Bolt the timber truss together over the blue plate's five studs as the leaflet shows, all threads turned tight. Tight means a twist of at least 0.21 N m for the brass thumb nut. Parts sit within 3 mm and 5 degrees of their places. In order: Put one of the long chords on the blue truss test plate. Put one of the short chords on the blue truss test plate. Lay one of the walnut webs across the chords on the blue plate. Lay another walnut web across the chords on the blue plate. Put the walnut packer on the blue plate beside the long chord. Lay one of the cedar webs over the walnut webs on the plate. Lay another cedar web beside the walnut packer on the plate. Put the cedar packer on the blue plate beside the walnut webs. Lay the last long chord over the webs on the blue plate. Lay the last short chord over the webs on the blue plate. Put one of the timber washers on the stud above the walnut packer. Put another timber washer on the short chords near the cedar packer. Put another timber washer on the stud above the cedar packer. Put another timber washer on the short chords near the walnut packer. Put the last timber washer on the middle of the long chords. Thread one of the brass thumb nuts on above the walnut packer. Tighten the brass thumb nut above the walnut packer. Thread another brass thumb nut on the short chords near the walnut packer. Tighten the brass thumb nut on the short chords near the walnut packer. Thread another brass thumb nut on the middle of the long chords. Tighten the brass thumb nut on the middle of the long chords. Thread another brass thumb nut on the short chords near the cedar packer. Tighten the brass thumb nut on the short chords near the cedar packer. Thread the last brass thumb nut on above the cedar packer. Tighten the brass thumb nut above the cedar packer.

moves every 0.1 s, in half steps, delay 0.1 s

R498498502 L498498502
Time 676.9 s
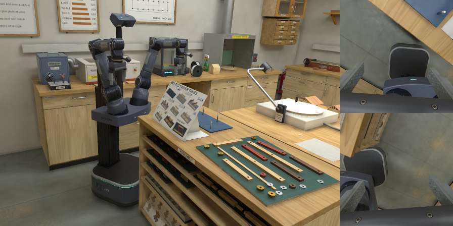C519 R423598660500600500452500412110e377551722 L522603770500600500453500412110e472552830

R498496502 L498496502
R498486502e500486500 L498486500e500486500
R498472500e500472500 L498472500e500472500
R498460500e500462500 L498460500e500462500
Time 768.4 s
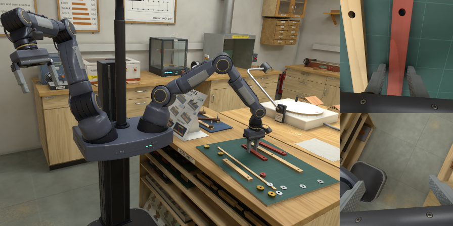C519 R394561472535591480452500413110e381519560 L617665578500600499409500459036e564548580

hold
hold
L498500502500500500477
hold
L498498500
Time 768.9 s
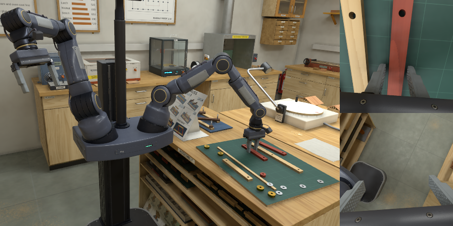C519 R394561472535591480452500413110e381519560 L617666578500600500409500459036e564549580

hold
hold
hold
L498486500
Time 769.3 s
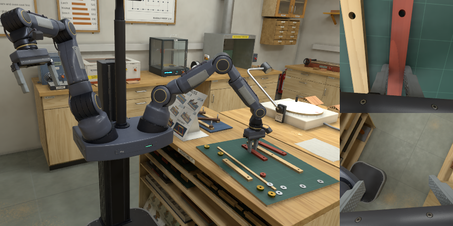C519 R394561472535591480452500413110e381519560 L617665578500600500409500459025e564548580

L498464500
L495444515500492500500
L486434544500480500500
L478440574500466500500
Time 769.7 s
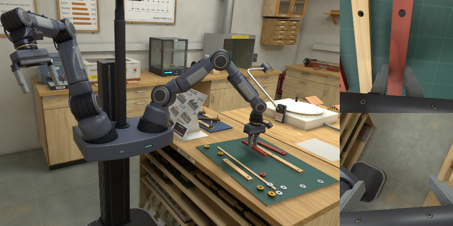C519 R394561472535591480452500413110e381519560 L616655582501600500412501453025e559542583

L471462600500454500500
L468480615500446502500
L468486617500444502500
L468486615500444500500
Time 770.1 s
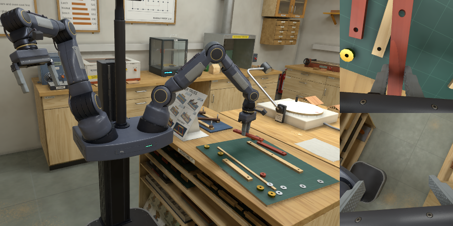C519 R394561472535591480452500413110e381519560 L609649605500600500436500423025e554536591

L468486617500444500500
L466484617500446500500e496498529
L466484617500444500500
L461484612500444500500
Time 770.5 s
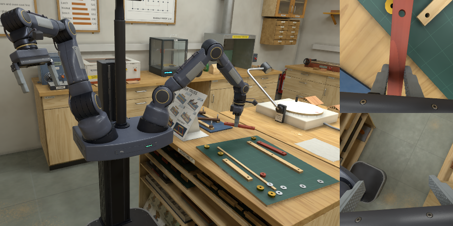C519 R394561472535591480452500413110e381519560 L602646630501600500473500404025e553535598

L455486611500444500500
L448484608500444500500
L444484605500444500500
L437484604500442500500
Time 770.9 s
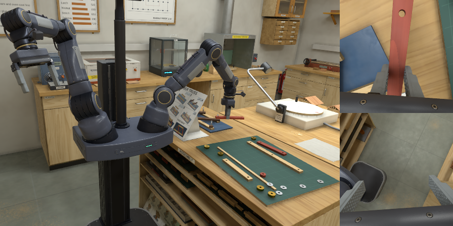C519 R394561472535591480452500413110e381519560 L591643653501600500515499401025e552536606

L434486599500442500500
L430486598500442500500
L429484596500444500500
L428484598502444500500
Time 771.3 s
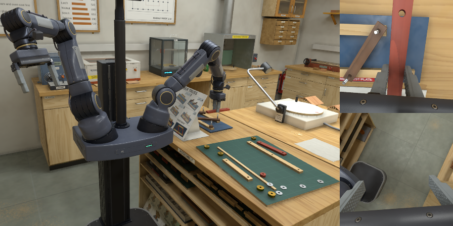C519 R394561472535591480452500413110e381519560 L577640675501600500556499417025e552539614

L429484596502444500500
L433490591500444500500
L438500586500448500500
L450512567500460500500e509542545
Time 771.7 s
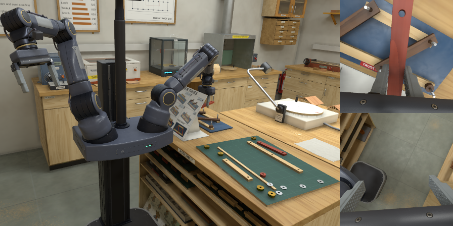C519 R394561472536591480452500413110e381519560 L562639695501600500585499447025e553546625

L469524539500478500500
L487522515502492500500
L495510505502496500500
hold
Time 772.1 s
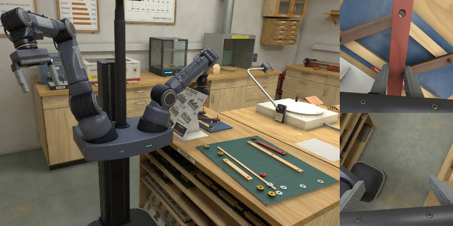C519 R394561472535591480452500413110e381519560 L558643701501600500590499457025e554551630

hold
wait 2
L501498496
hold
hold
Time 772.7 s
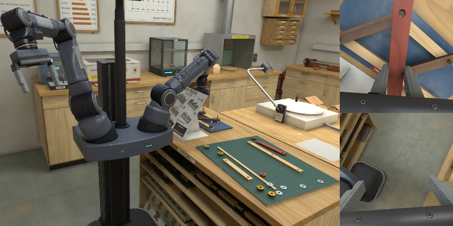C519 R394561472535591480452500413110e381519560 L558643700501600500590499457025e554550629

hold
L496510499500502502500
L493520497500504502500
L495524497
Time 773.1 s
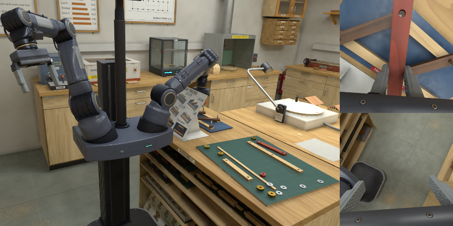C519 R394561472535591480452500413110e381519560 L557645700500600500589500455025e555552630

L498524498500498500500
L498522498
L500520498
L500516498
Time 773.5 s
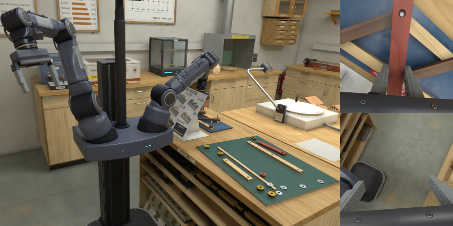C519 R394561472535591480452500413110e381519560 L557650700500600500590500456025e556554631

L498514498
L496514499499500494500
L494512499496500491500
L494510499
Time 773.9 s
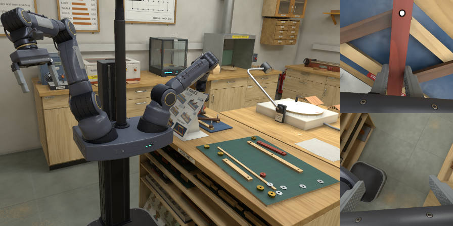C519 R394561472535591480452500413110e381519560 L557653700504600499590496457025e555555633

L494508501
L496506503
L497502505
L496504503
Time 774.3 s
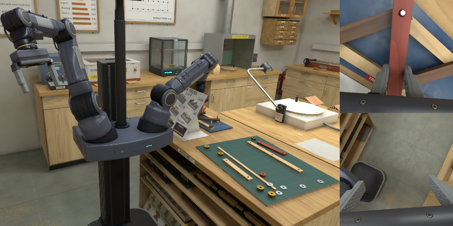C519 R394561472535591480452500413110e381519560 L558655700504600498590495457025e555556634

L494506501
L494506499
hold
hold
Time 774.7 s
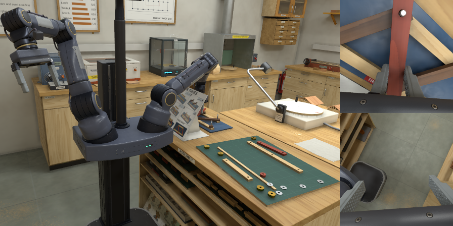C519 R394561472535591480452500413110e381519560 L557656700505600498590495457025e555557634

hold
L496508501503500505500
L498518498506500509500
L498516498
L498508500
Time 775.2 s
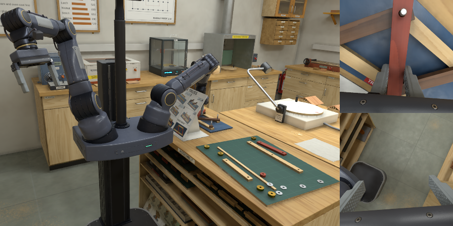C519 R394561472535591480452500413110e381519560 L557659700501600501590500457025e557558633

L498504500
hold
hold
L498500498500500502511
hold
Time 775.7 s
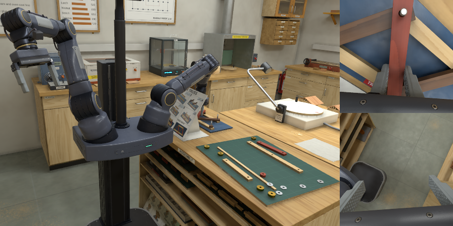C519 R394561472535591480452500413110e381519560 L557659700500600501590500457025e557559634

hold
hold
hold
hold
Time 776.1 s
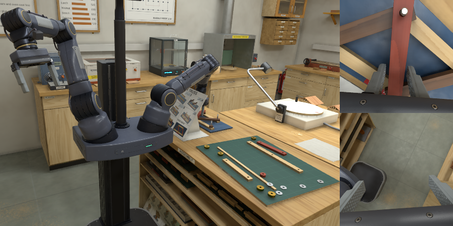C519 R394561472535591480452500413110e381519560 L557660700500600501590500457036e557559634

L500494498
L500472498
L503448495500502498500
L518430478500514498500
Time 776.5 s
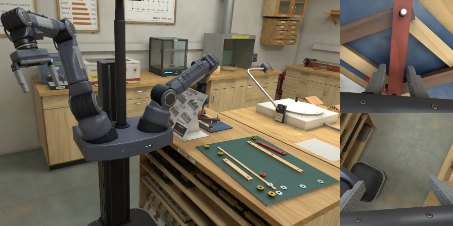C519 R394561472535591480452500413110e381519560 L558654700500600501590500456036e556556632

L535430452500526500500
L558452425500540502500
L571482406500552502500
L578496399500556500500
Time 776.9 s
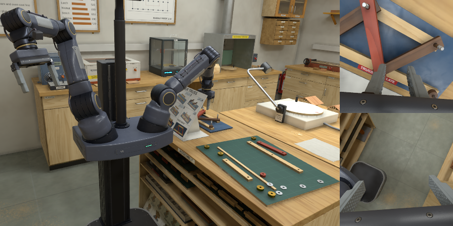C519 R394561472535591480451500413110e381519560 L569644686500600501574500433036e555545620

L580498398498558500500
L580498398498558500500e502480449
L576498401500556500500e502486451
L576498401500556500500
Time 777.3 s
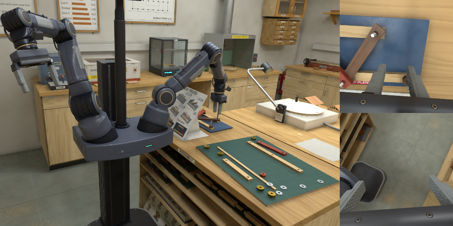C519 R394561472535591480452500413110e381519560 L586644664500600500539500408036e555540609

L578498399500556500500
L578498401500556500500
L578498401500556500500
L578498401498556500500
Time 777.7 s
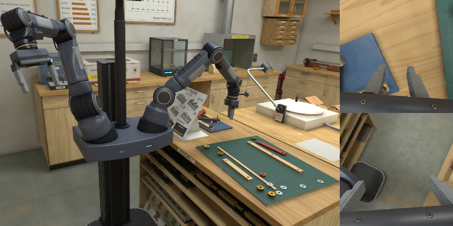C519 R394561472535591480452500413110e381519560 L604644642500600501497501400036e556539601

L576498401498554498500
L578498399500556498500
L576496401500556500500
L578498399500556500500
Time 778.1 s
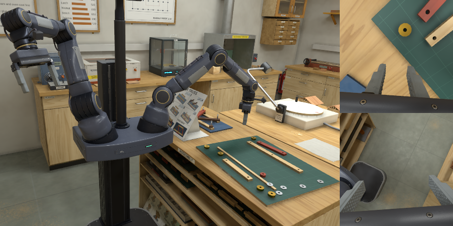C519 R394561472535591480452500413110e381519560 L621644621500600500456500410036e560543594

L578498401500556500500
L575498405500554498500
L565498418500548498500
L550498435500536498500
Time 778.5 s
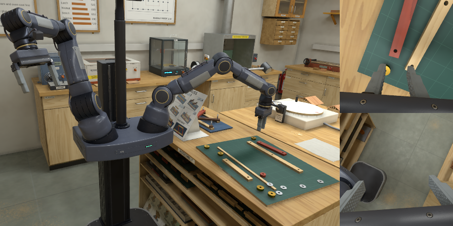C519 R394561472535591480452500413110e381519560 L638644600500600500424500435036e567553588

L532498457500524500500
L514498479498512500500
hold
L498498502500500498500
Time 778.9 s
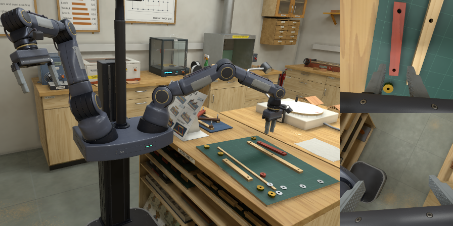C519 R394561472535591480452500413110e381519560 L642644594499600500417499444036e570557587

L498496502
hold
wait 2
L496498503
hold
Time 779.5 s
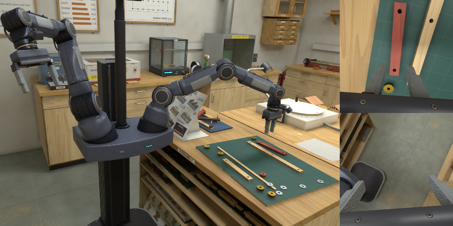C519 R394561472535591480452500413110e381519560 L642643594500600500417500444036e569557587

L496498503
hold
hold
hold
L500516498
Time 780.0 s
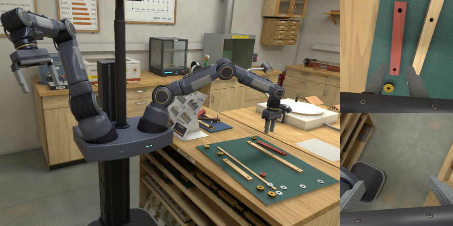C519 R394561472535591480452500413110e381519560 L642643595500600500417500444036e569557587

L503538495e512524489
L506560491
L508570488
L505568493
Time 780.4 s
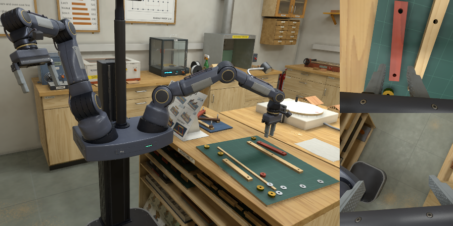C519 R394561472535591480452500413110e381519560 L643653593500600500417500444036e573564585

L502552498
L500536498
L500528498
L498514500
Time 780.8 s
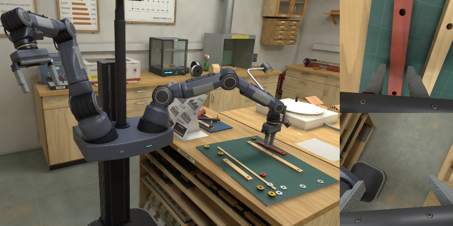C519 R394561472535591480452500413110e381519560 L644664592500600500417500444036e575570585

hold
hold
hold
L498498500500500500477
hold
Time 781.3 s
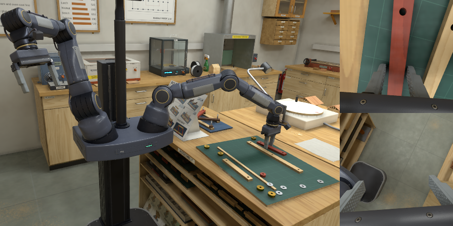C519 R394561472535591480452500413110e381519560 L644666592500600500417500444036e575570585

hold
hold
hold
hold
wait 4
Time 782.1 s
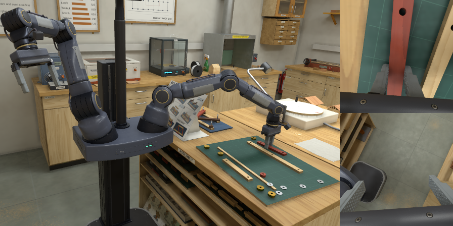C519 R394561472535591480452500413110e381519560 L644666592500600500417500444025e575571585

L498494500
L498474500
L495452503500498500500
L478434523500482500500
L458432543500464500500
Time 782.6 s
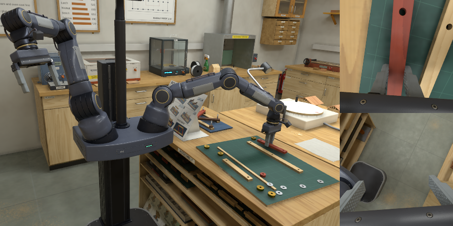C519 R394561472535591480452500413110e381519560 L644659593500600500418500442025e573564586

L438446567500446500500
L425468582500434500500
L418476590500426500500
L416476590500426502500e465450517
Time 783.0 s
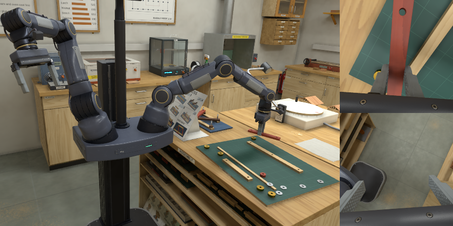C519 R394561472535591480452500413110e381519560 L630649608501600500451500413025e564548590

L420478588500428502500e469460516
L420478588500428500500e469462520
L417478592500428500500
L418478590500428500500
